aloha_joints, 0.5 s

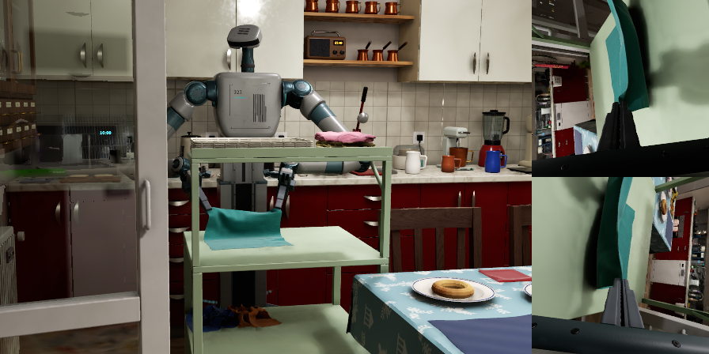R joints -3 43 -25 125 -164 46 -52, 555 -239 910, 77 31 -56, 59 0 81, 2. L joints 40 35 -86 123 -10 -67 -2, 554 34 909, 76 -34 -55, -59 -1 -81, 2. Torso joints 839. Base. Camera 2793 -467 1301, -97 20 -12, 20 98 1
[0.706, 0.609, -1.505, 2.141, -0.182, -1.170, -0.041, 0.01, -0.047, 0.750, -0.431, 2.179, -2.864, 0.798, -0.900, 0.01, 0.839, 0.000, 0.000, 0.000]

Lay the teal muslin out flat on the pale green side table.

[0.612, 0.609, -1.541, 2.132, -0.316, -1.170, -0.007, 0.00, -0.196, 0.692, -0.353, 2.164, -2.874, 0.713, -1.004, 0.01, 0.840, 0.000, 0.000, 0.000]
